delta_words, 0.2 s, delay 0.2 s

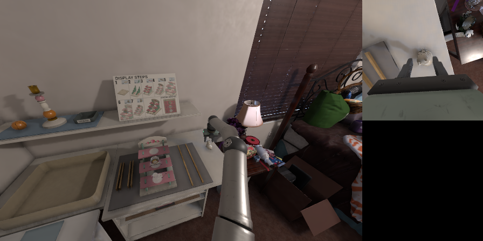R 234 664 795, 0 98 17, 100 0 1, 52. Camera 745, 0 51 86, 100 0 0

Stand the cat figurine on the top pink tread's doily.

R down 12 away 3 tipaway 0
